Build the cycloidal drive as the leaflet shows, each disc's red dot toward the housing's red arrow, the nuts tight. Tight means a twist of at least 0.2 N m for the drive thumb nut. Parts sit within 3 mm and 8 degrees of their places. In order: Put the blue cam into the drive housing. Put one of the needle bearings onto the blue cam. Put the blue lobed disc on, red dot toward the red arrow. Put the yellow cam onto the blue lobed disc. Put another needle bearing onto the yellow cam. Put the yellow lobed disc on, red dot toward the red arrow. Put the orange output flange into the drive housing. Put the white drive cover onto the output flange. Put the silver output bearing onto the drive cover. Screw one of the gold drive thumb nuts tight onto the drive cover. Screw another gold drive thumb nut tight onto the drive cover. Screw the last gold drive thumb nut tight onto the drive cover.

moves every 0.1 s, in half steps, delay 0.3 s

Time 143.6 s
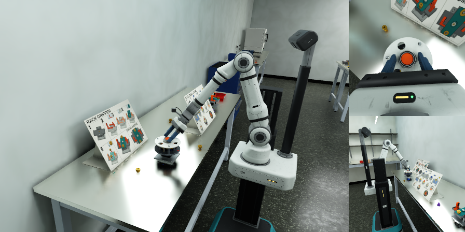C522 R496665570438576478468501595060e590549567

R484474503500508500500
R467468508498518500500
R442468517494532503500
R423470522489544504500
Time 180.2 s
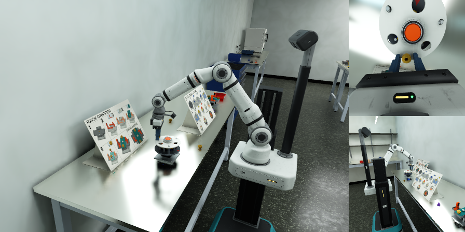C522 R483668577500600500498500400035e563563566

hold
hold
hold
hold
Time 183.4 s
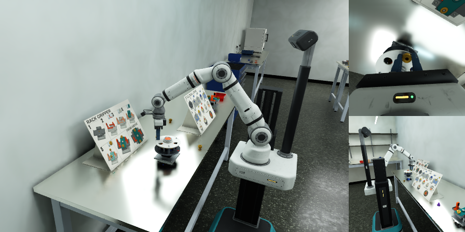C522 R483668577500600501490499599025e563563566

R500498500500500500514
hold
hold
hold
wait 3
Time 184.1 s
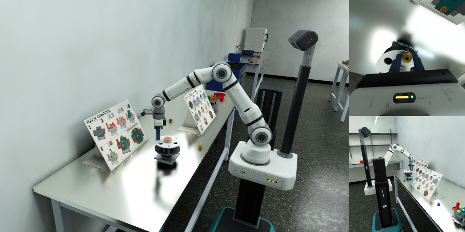C522 R483668577500600501490499600037e563563566

hold
R500494500
R500484500
R502468500
R504454501500496502500
R510448510501486508500
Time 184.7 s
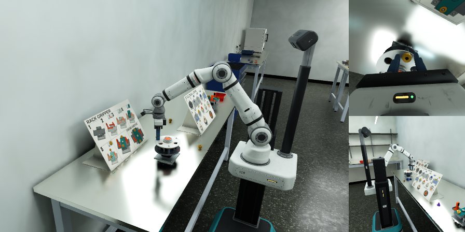C522 R483667577500600501490499600038e563563566

R516452521502472514500
R526464532508456521500
R533476539513444526500
R542482543518438529500
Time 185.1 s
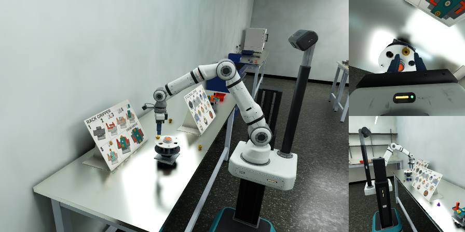C522 R484658578496600501483498599038e568559566

R546484542523436528503
R550484540529438527500
R555484537535438524505
R559488534538440520500
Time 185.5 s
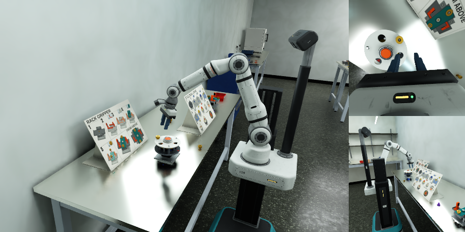C522 R492653587475597506447482583038e583551566

R563496531539442513500
R564516527537444501500
R568536526534444488503
R569556524528444473500
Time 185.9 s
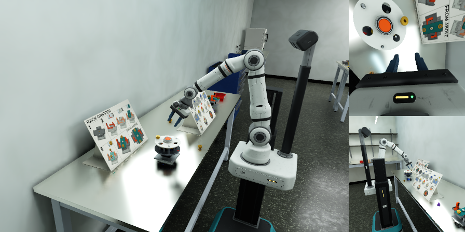C522 R504650594455588514423454544043e601545564

R573566519521442462500
R576570515517440458500
R579568512513438459503
R581564508507436460500
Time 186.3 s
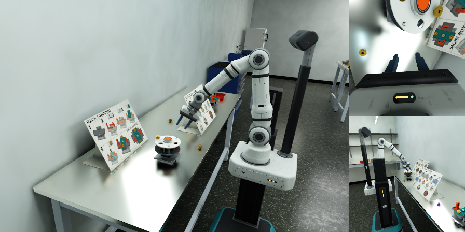C522 R519659599459590515409459498046e608544564

R580558504503436461500
R577550500498440466500
R571542497495448470500
R552530497494462479500
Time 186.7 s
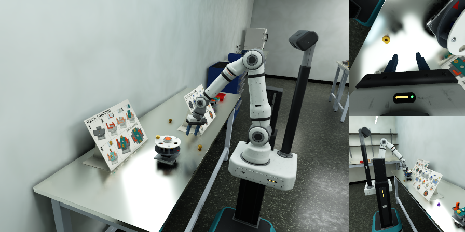C522 R535673601482598508413487453049e602545568

R532518496496474487500
R516506497
R504502499500496498500
R500500500
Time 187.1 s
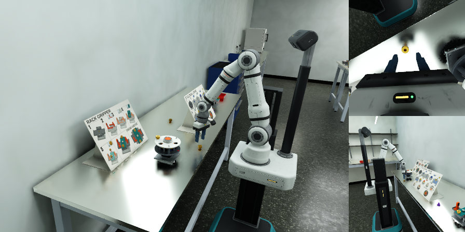C522 R548681600498600501432499426049e598547572

hold
R500502500500502500497
R496516503
R495532505
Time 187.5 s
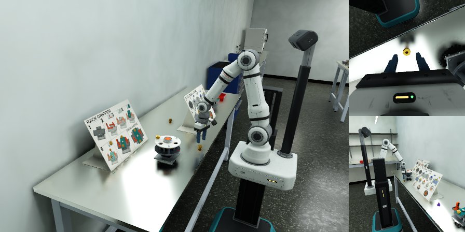C522 R550681600500600500435500424049e597547573

R495546505500500500497
R497550505
R498542502
R498526500
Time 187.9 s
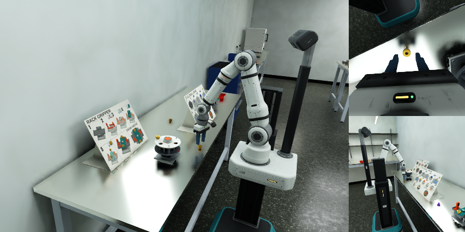C522 R549686601500600500434500424045e594548575

R500512500
hold
hold
R500500500500500500460
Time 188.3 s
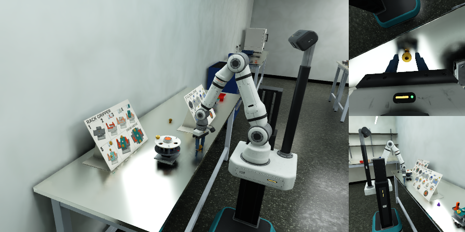C522 R549694601500600500435500424045e586552579

R500500498500500500460
R500500500500500500460
R500498500500500500464
hold
hold
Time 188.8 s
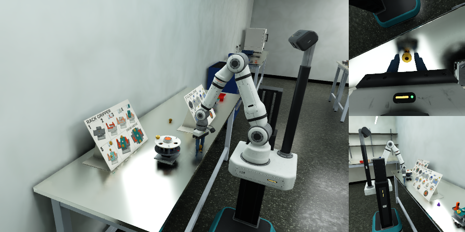C522 R549694601500600500435500424036e585552580

hold
hold
R500492500
R500484500500498500500
R491472497501490504500
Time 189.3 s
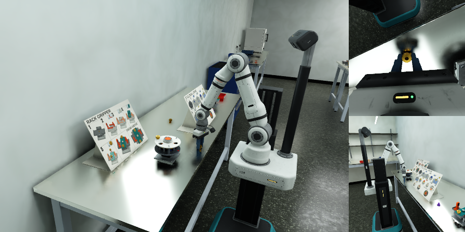C522 R549694601500600500435500424024e586552580

R483462497503478508500
R470454493508460511500
R461452489513444514500
R452454484515432518500
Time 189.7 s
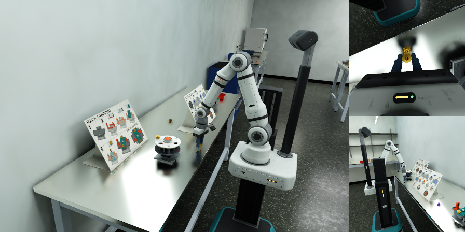C522 R547690601498600501439499421024e588551578

R450454483517428517500
R450452481521426516500
R451450478524426518500
R453450474526428518500
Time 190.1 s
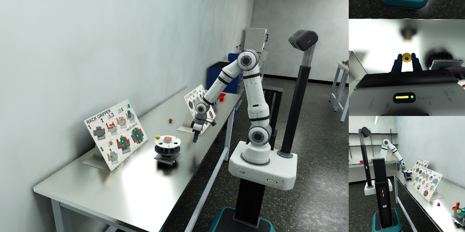C522 R539680598486599507477504403024e596547571

R454448472528430517500
R456444471530430517500
R458444469531430515500
R461446466533430512500
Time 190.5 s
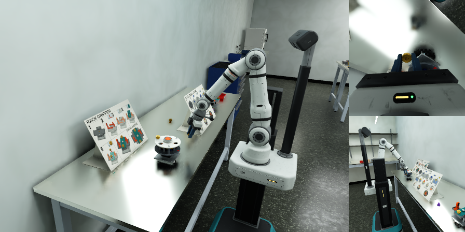C522 R528669594469594512528522407024e604545566

R463452464534430508500
R465464462533432500500
R464480460531432490500
R466496459527432481500
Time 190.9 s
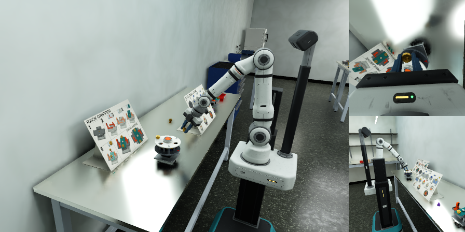C522 R520658587453587513566545440024e612543561

R470506459524432473500
R474510456521430472500
R476508456521428472500
R478506455517428472500
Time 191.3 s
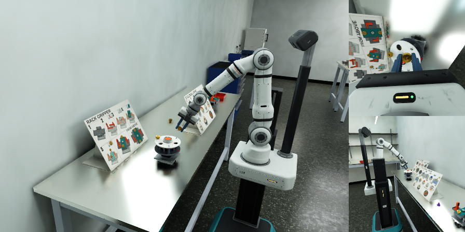C522 R512654579456589508589545490024e611543561

R480506455515428473500
R481506453514428475500
R485504452512426476500
R488504453508426476500
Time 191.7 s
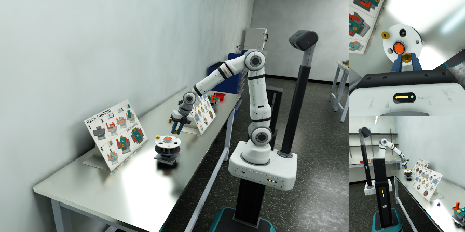C522 R507656570473596502587524543024e600545561

R488506455506430477500
R491512461505442481500
R495518470501456486500
R499520482501472492500
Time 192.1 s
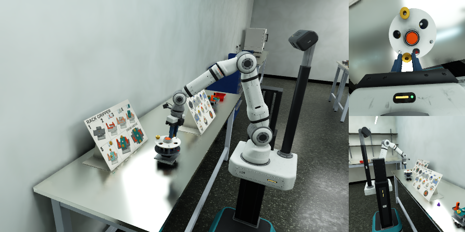C522 R504657560490600500554506584024e590548559

R499518492499486496500
R500512498
hold
hold
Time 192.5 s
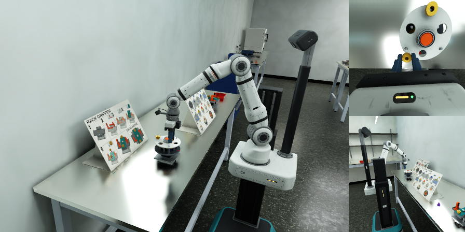C522 R503661554500600500528500596024e582551557

hold
R491506504
R483512507
R487514506
R496510503
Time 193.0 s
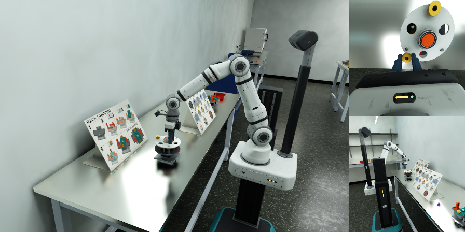C522 R503662554500600499527501596024e580552557

R500508500
R500510500
R500512500
R500512500
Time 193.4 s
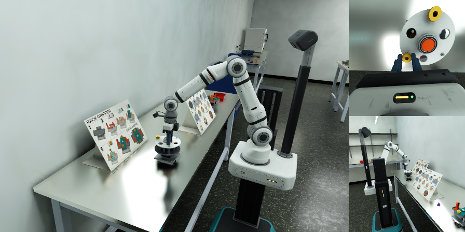C522 R500665555500600499528501596024e577553557

R500508500
hold
hold
R500502500502546500500
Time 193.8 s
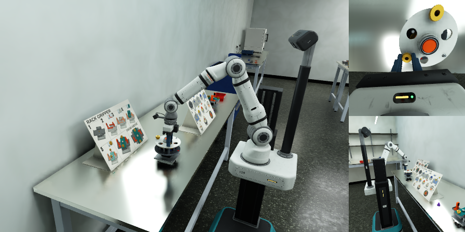C522 R500667555500600499528501596024e576554557

R500502500500592500500
R500502500500610500500
R500502502500612500500
R500502502500614500500
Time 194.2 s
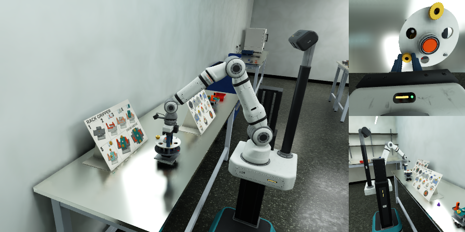C522 R500667555500600500539500592024e576554557

R502502502500614500500
R503502504500612500500
R503502504500612500500
R505502503500614500500
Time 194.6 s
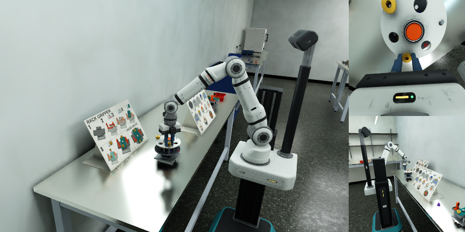C522 R500667555500600500594500535024e576554557

R505502503500614500500
R507502503500614500500
R507502503500614500500
R506502501498612500500
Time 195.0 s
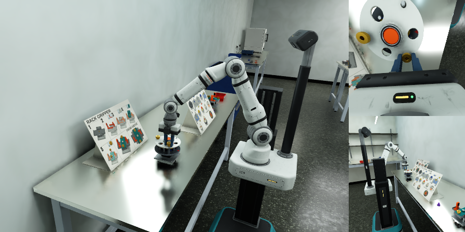C522 R500667555500600500589500455024e576554557

R508502501498612498500
R508502501500614498500
R508502499500614498500
R508502499498612498500
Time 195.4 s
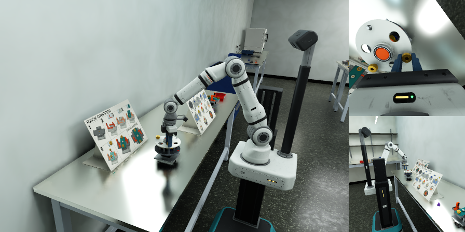C522 R499667555499600500527500404024e576554557

R508502499498612498500
R506502499498614498500
R506502497498614498500
R506502497498614498500
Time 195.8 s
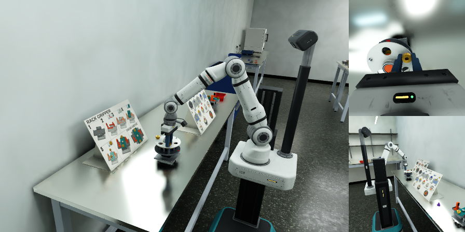C522 R500667555499600500448500415024e576554557

R506502497498612500500
R506502497498612500500
R504502497498614500500
R504502497498614500500
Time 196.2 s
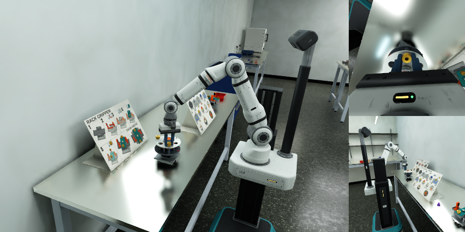C522 R500667555500600500402500481024e576554557

R504502497498612500500
R504502497498612500500
R504502497498606500500
R502502498500568498500
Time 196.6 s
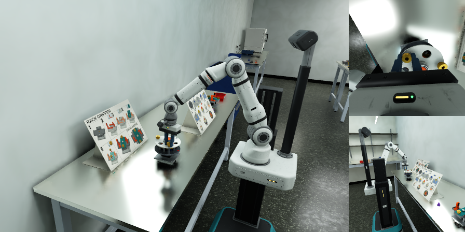C522 R500668555500600500419500559024e576554557

R502502498500526498500
hold
hold
R502502498500500500511
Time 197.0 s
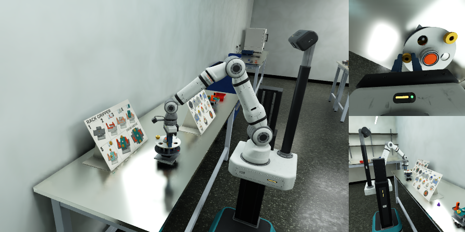C522 R500668555500600500475500597024e576554557

hold
hold
hold
R500500502500492500500
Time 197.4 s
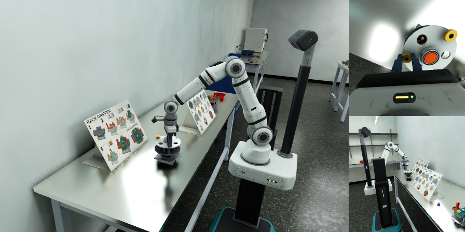C522 R500668555500600500477500597027e576554557

R500498500500454500500
R500498500500414498500
R500498500500394498500
R500498500500388500500
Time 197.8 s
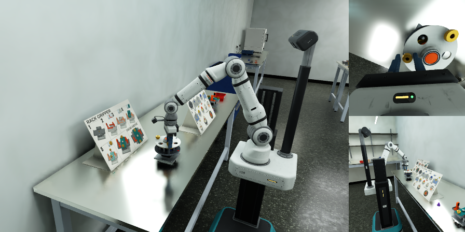C522 R500668555500600500475500597035e576554557

R500498500500388500500
R502498500500388500500
R500500500500388500500
R500500500500388500500
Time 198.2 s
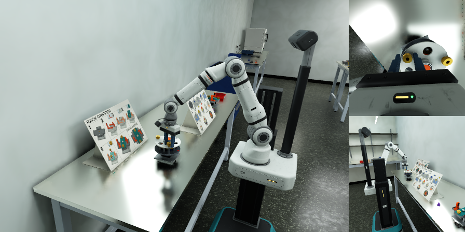C522 R500668555500600500418500557035e576554557

R500500500500388500500
R500500500500388500500
R500498500502388500500
R500498500502388500500
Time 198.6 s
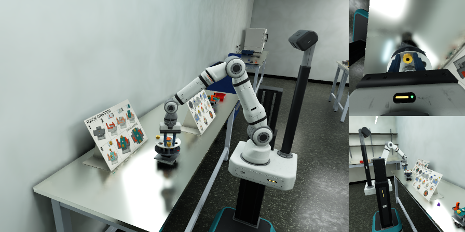C522 R500667555500600500402500479035e576554557

R500500500500388500500
R500500502500388500500
R500500502500390500500
R500500500502390500500
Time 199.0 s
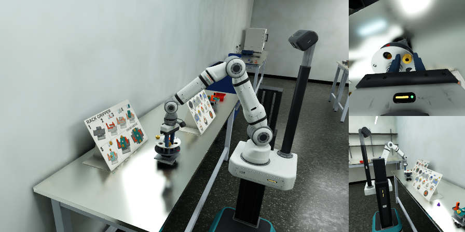C522 R500667555500600500449500414035e576554557

R500500498502388500500
R500500498502388500500
R500500500500388500500
R500500502500388498500
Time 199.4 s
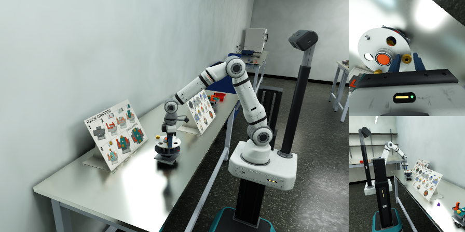C522 R500667555500600500528500404035e576554557

R500500502500388500500
R500500500500388500500
R500500500502388500500
R500500500502388500500
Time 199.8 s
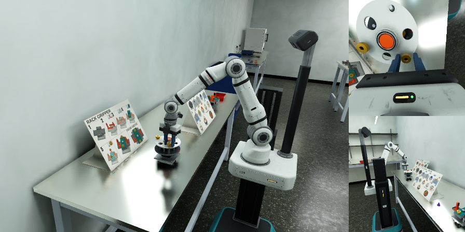C522 R500667555500600500590500456035e576554557

R500500500500388500500
R500498500500388500500
R500498500500388500500
R500500500500396500500
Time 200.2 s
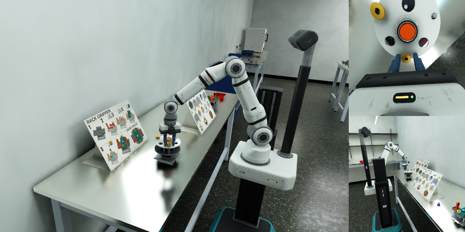C522 R500667555500600500593500536035e576554557

R500500500500434500500
hold
hold
R500500500500500500465
